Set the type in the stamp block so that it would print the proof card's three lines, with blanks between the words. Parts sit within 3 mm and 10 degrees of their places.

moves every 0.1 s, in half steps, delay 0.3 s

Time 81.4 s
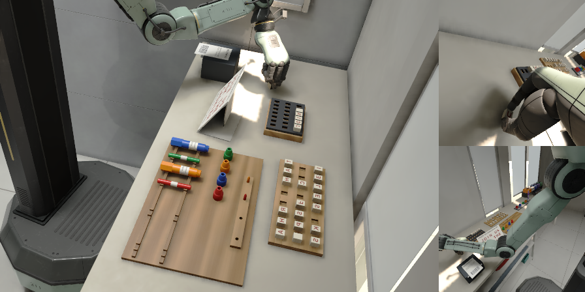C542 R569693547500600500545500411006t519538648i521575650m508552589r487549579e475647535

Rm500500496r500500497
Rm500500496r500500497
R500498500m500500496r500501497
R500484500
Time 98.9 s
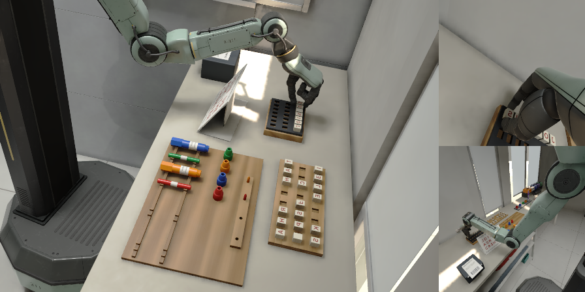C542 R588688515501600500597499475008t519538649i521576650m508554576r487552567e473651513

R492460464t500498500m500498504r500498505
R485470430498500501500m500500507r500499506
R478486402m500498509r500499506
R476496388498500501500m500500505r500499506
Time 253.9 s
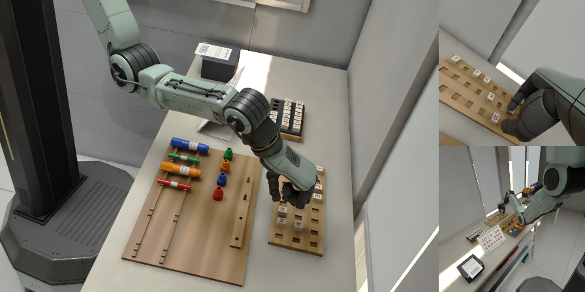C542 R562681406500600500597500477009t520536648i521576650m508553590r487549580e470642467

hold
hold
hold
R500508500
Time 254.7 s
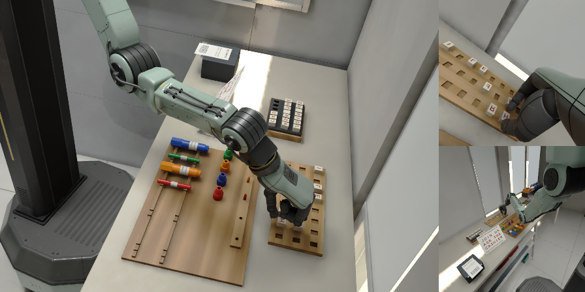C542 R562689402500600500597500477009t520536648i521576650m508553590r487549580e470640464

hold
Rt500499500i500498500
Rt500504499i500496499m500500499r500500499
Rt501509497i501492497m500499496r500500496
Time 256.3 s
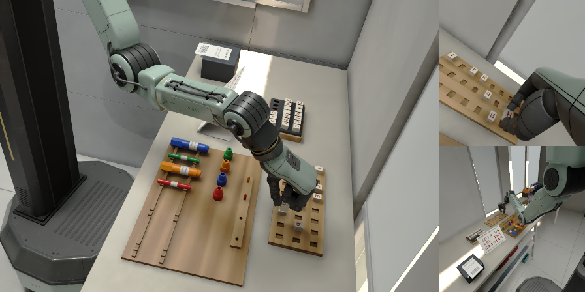C542 R563681408500600500597500476005t520539648i521573650m508553579r487550570e470641466

R506502616
R505500615502502499500
R505502615
R506502616
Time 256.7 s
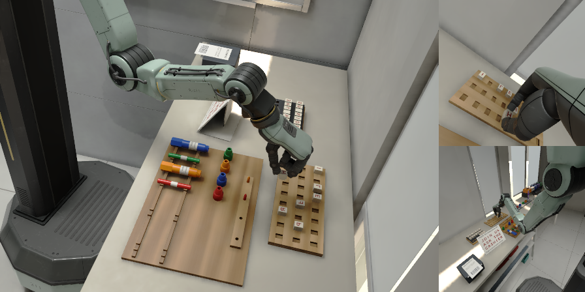C542 R564679432502600499597498476005t520539648i521573650m508554576r486551567e466650480

R506500616502500499500
R505500615501500497500
R505502615
R505502615
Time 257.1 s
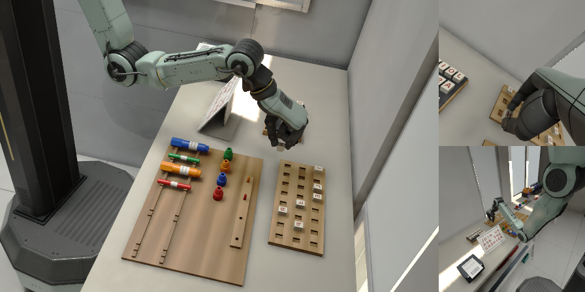C542 R565679458503600499597497474005t520539648i521573650m508554576r486551567e461655492

R505500615500500500500
R506500610499500498500
R505502599501500497500
R503508572
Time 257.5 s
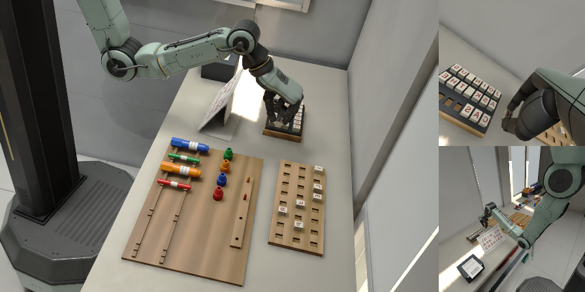C542 R566680483504600499597496474005t520539648i521573650m508554576r486551567e457658502

R501514544
R500512520
hold
hold
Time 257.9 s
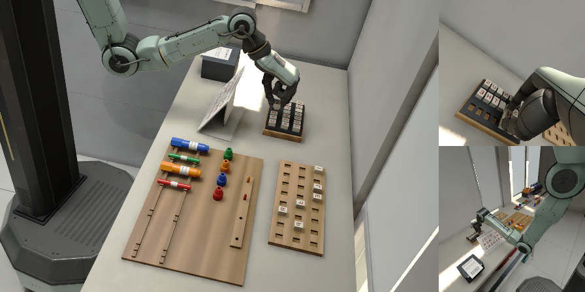C542 R567681503505600498596495474005t520539648i521573650m508554576r486551567e455659510

hold
R500510500501500502500
R500520500
R502522499501500502500
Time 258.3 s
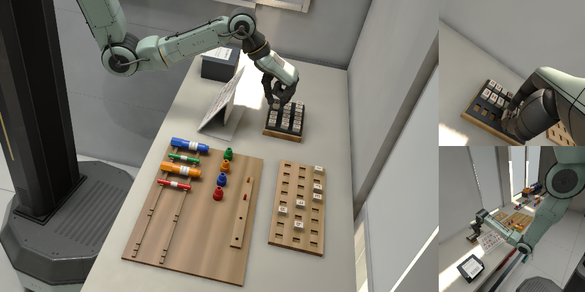C542 R567682504505600499596495474005t520539648i521573650m508554576r486551567e455659510

R500518500
R500514500
R500512500
hold
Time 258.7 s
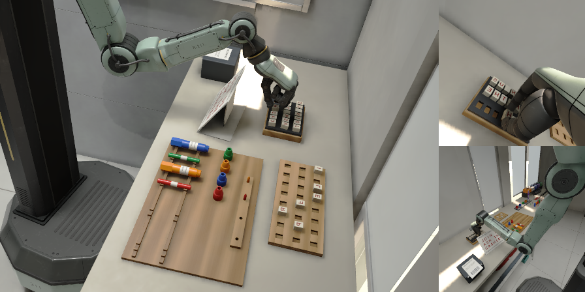C542 R568686504504600499596496474005t520539648i521573650m508554576r486551567e454659510

hold
R500504500
hold
R500504500
R500508500
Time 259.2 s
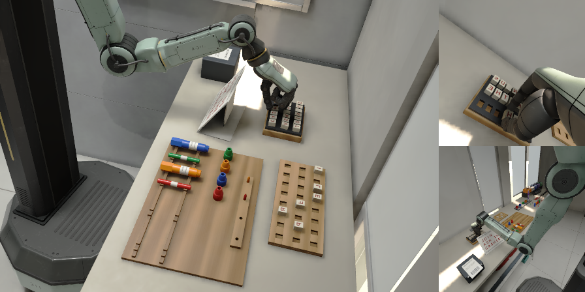C542 R567687504504600499596496474005t519539648i521572650m508554576r486551567e454660510

R500512500
R500512500
Rt502509498i501492498
R500506500t500503499i500498499
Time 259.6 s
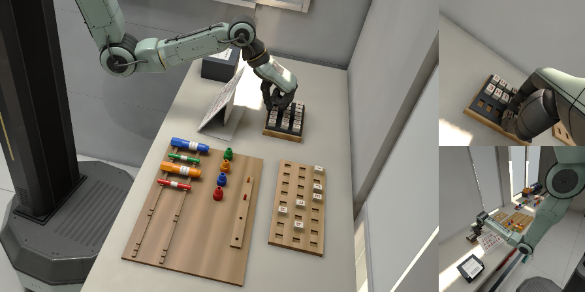C542 R567688504504600499596496474005t519539648i521572650m508554576r486551567e454660510

R500504500t500500499i500501500
R498502501t500499500
R498500501i500501500
R498500501t500499500i500502500
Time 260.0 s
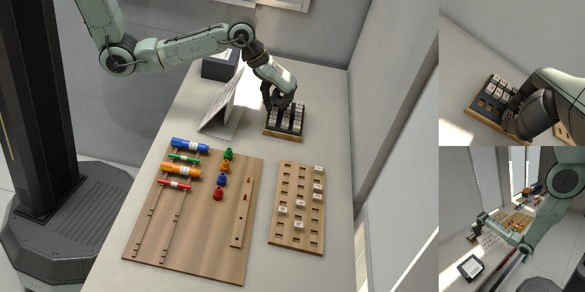C542 R567688504504600499596496474006t519538648i521572650m508554576r486551567e453660510

R498496501t500498500i499503500
R500476500
R503458492t500499500
R517460461m500500502r500499502
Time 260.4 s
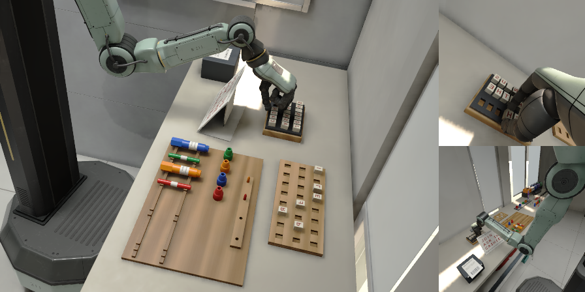C542 R567688504504600499596496474009t519536648i521575650m508554576r486551567e453660510

R534474427501500502500i500501500m500499506r500499506
R546488401m500499504r501498509
R550496390501498502500m500499508r501498508
R551498388499498503500t501499500m500500505r500499506
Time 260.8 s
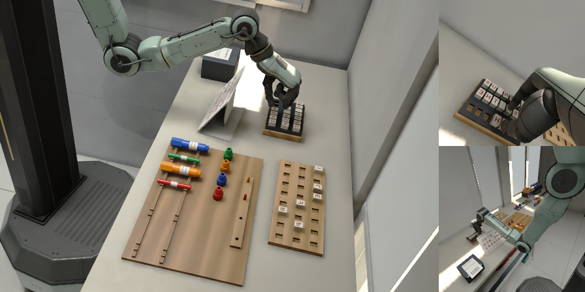C542 R569681498504600499596496474011t519535648i521577650m508553577r486550568e457659509

R551498388t501501500m500500508r500500504
R551500388500500500500i500499500r500500502
R550502390500498500500t500506499i500495499m500500501r500500499
R544512402498498501500t500500501i500499500m500500501r500500501
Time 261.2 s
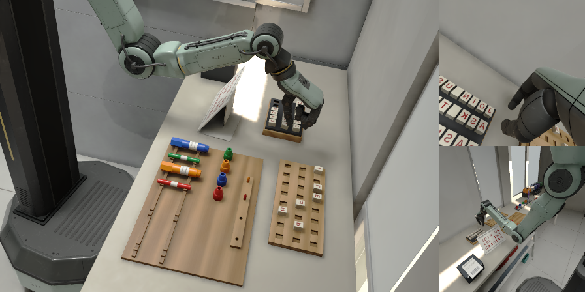C542 R580680474501600500597499475011t519535648i521578650m508552585r486548578e469653499

R535524419t500502500i500497500m500501500r500500499
R521534455t500498501i500502501m500500501r500500501
R507540486i500501500
R501528502i500501500
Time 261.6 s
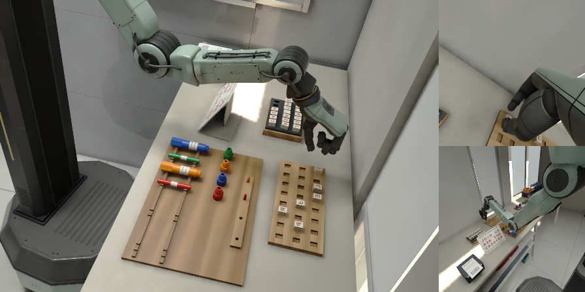C542 R590682452500600500597501476007t520538648i521575649m508552589r487548579e481643487

hold
hold
R500500500500500500500
R500502500
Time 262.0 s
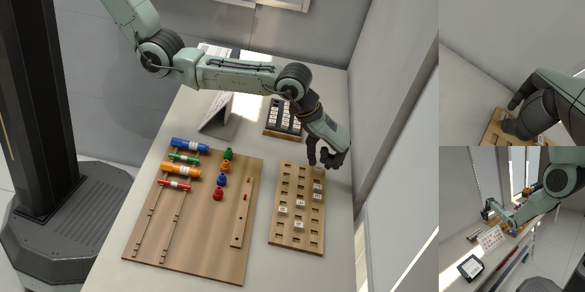C542 R592688448500600500597500476009t520536649i521576650m508552589r487548580e483640484

R500508500
R498514501
R498518501
R500518500t500503500i500499500
R500510500t500506500i500496501
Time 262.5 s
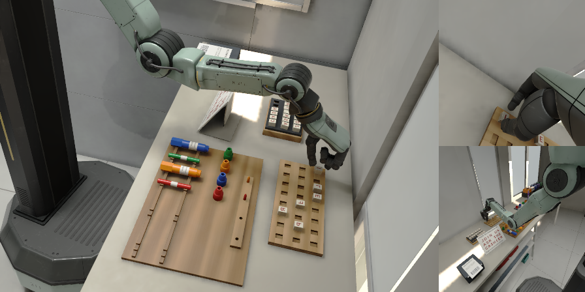C542 R592689448500600500597500476009t520536649i521576650m508552589r487548580e483641484

hold
Rt500502499i500499499
Rt500506498i501494497m500500499r500500499
R500502500t501511496i502490496m500500496r500500496
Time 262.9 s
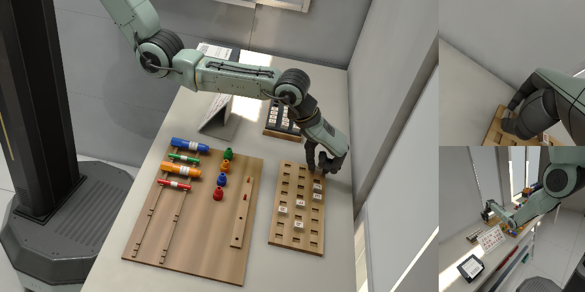C542 R592692448500600500597500476006t520538649i521575650m508552589r487548580e483641484

Rt501513496i502488496
Rm500500496r500500496
R500496500m500500496r500500497
R500484500m500500496r500500497
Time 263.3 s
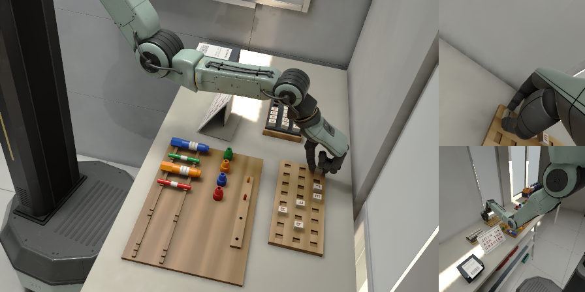C542 R592692448500600500597500476004t520540648i521574650m508552587r487549577e483641485

R500468500m500500496r500501497
R499456503
R496454511m500500496r500501497
R486464540
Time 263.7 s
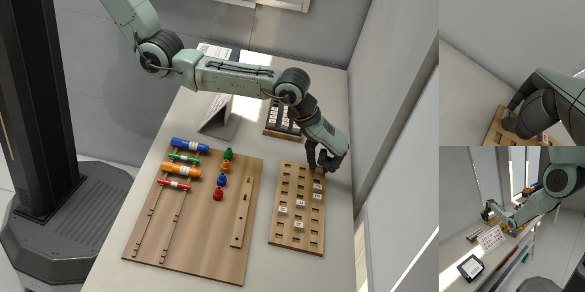C542 R592690448500600500597500476004t519540648i521574650m508552582r487549573e483641484

R472474571m500501497r500501497
R463486595501502497500
R457496606
R455502612m500501499r500501499
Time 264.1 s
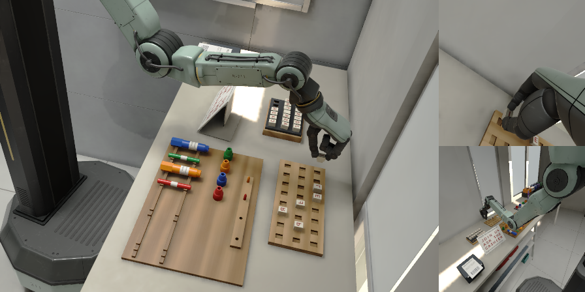C542 R590681454500600500597499476004t519540648i521574650m508553578r487550570e480644489

R457502611499500498500
R457502611
R457502611502502499500
R457502606502502499500
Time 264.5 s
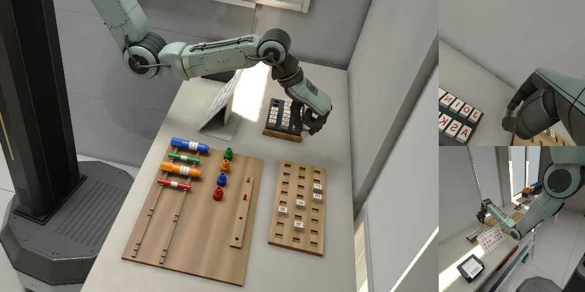C542 R581679477503600499597497475005t519540648i521574650m508554576r487551568e469653500

R461504596
R473510570500500500500
R485514543
R492512519
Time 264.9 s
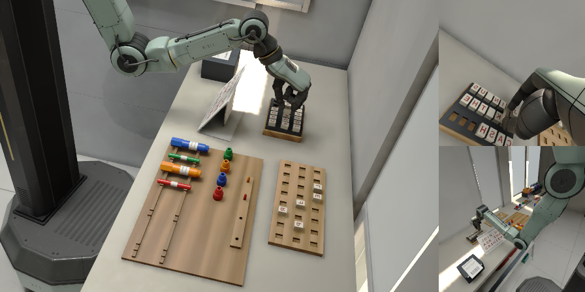C542 R573679498505600499596495474005t519540648i521574650m508554576r487551568e461657508

R498504505
hold
hold
R498510501499500494500
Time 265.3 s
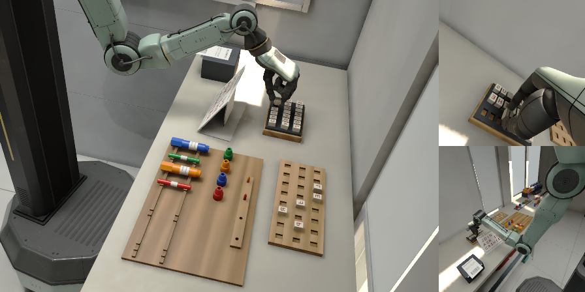C542 R568682508505600499596495474005t519540648i521574650m508554576r487551568e456659511

R494522501499500489500
R494522501
R498518501
R500516500
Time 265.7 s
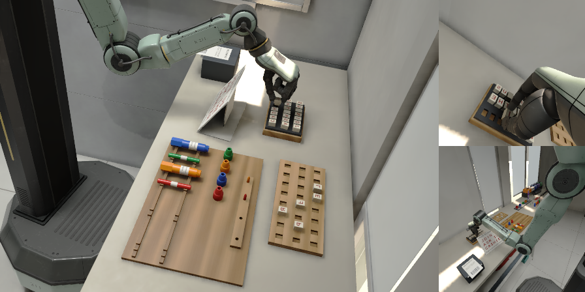C542 R568682508506600499596493474005t519540648i521574650m508554576r487551568e455659511

R500514500
R500508500499500498500t503512497
R500504500
hold
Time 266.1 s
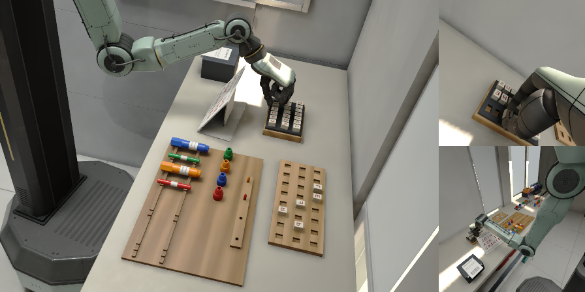C542 R568687509509600499596491474005t519540648i521574649m508554576r487551568e451660511

hold
R500506500
R500510500
R501510502
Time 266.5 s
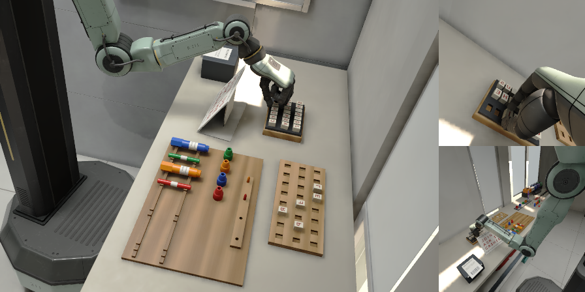C542 R568687509510599498596490474005t520540649i521574649m508554576r487551568e450661511

R501508502t501509498i501492498
R500506500t500503499i500497499
R500504500t500499500i500501500
R498502501
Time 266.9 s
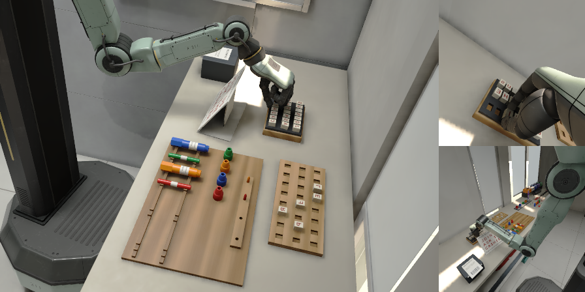C542 R568688509510599498596489474005t520540649i521574649m508554576r487551568e450661511

R498500501t500499500i500501500
R498498501t500499500i500501500
R498494501t501498500i500501500
R500476500i500501500
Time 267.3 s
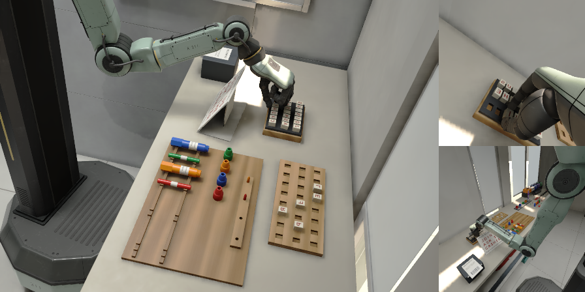C542 R568688509510599498596490474007t520539649i521576650m508554576r487551568e450661511

R501458493t500499500
R510460460501500502500t500498500m500499503r500499503
R519472423500500504500t500497500m500499507r500499506
R525486398500500504500m500499505r500499506
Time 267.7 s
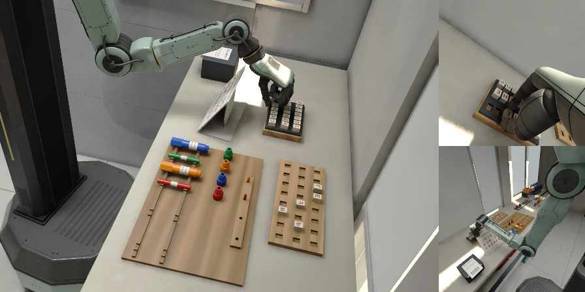C542 R567685509510599498596490474009t520537649i521577650m508554576r487551568e451660511

R528496385500498504500t500499500m499499508r500499507
R528500381t499500500r500499506
R528500381501500502500t499502500m500500507r500498505
R528500381502500504500r500499503
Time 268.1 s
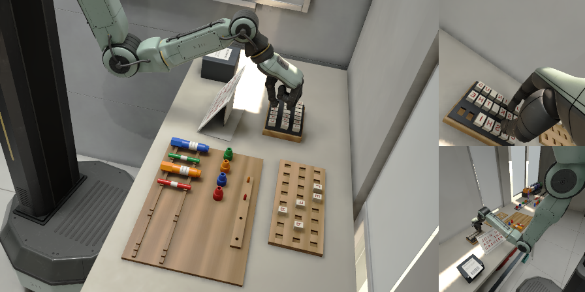C542 R572680491508600499596492474012t520535649i521578650m508553582r487550573e460657504

R528498381500500504500t500506499i500496499m500500501r500499500
R528500381499500503500t500501500i500499500m500500501r500500501
R526500382499498503500t501503499i500499500r500501500
R526498382t501506498i501495499m500500498r500501498
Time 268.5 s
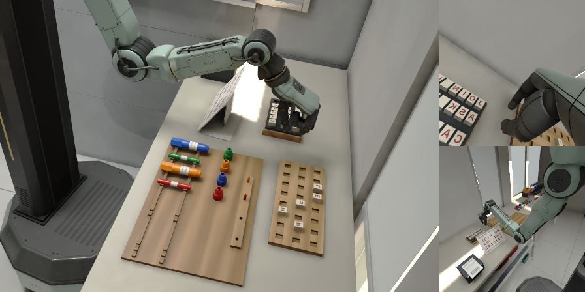C542 R578680464504600500597496475010t519536649i521578650m508552589r487548579e470651493

R527500383499500503500t500498501i500500501m499500500r500500501
R527512397t500501500i500499500r500499500
R522522416498500501500t499495501i499503501m500500502r500499501
R511536453
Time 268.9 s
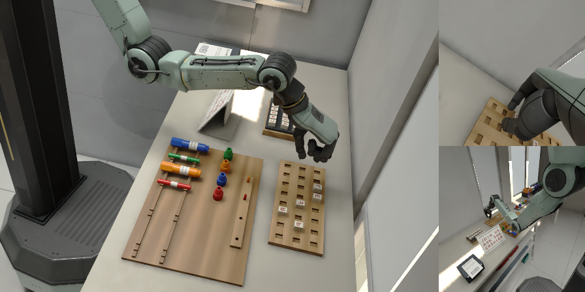C542 R583680441502600500597498476004t520540648i521575649m508552589r487549579e477644482

R504540485
R499528503
R500508504
R502502504500500500500
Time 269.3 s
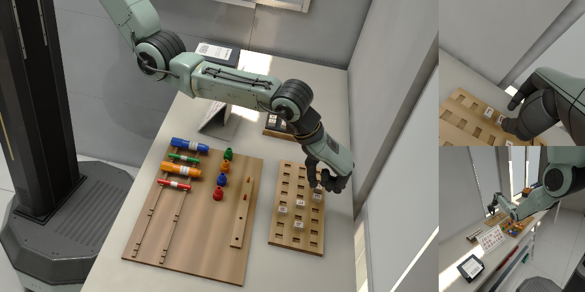C542 R587684423500600501597500477007t519538648i521576650m508552590r487548579e484634471

R501500502
R500502500
R501508502
R501514502
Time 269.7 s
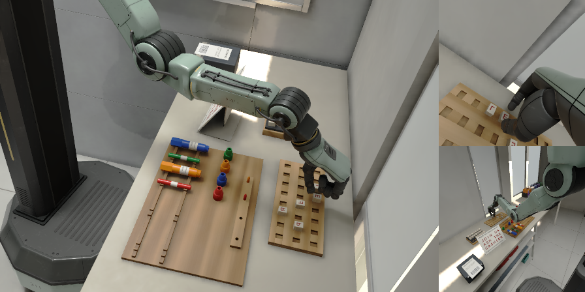C542 R587688423500600500597500476009t519537648i521576650m508552590r487548580e484634471

R501518502
R500516500t500501500i500498500
R500510500t500504500i500495500
hold
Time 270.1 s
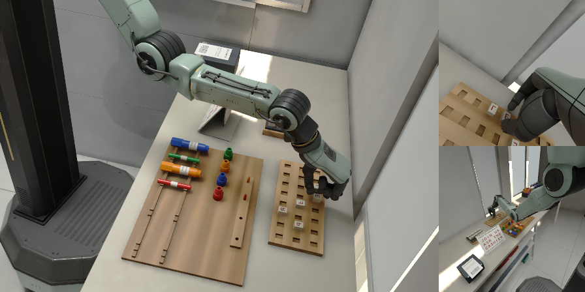C542 R587689423500600500597500476009t519537648i521576650m508552590r487548580e484634471

Rt500499500i500499500
Rt501504499i501495498m500500499r500500499
Rt501509498i502491497m500500496r500500497
Rt501513496i502488496r500500496
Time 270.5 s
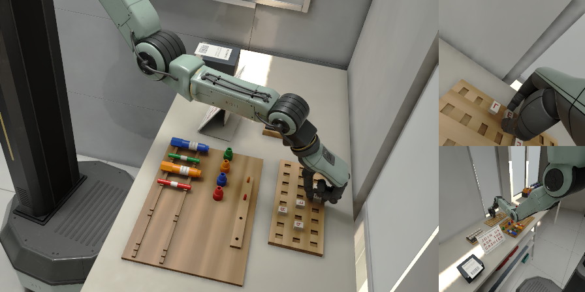C542 R587692423500600500597500477006t519538649i521574651m508552590r487548580e484634471

Rm500500496
R500498500t501513497m500500496r500500496
R500484500m500500496
R500466500t502512497m500500496r500500497
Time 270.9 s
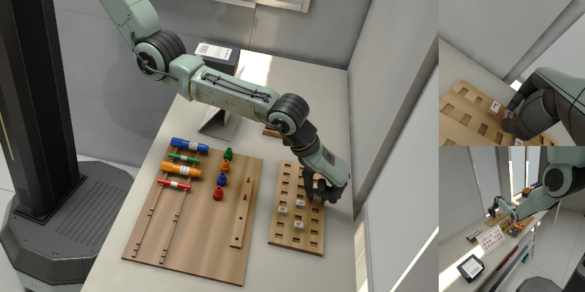C542 R587692423500600500597500476005t519538648i522572650m508552587r487548577e484634471

R500454504500498500500m500500496r500501497
R499450516500492500500
R493462552500474500500m500500496r500501497
R488478587501454502500
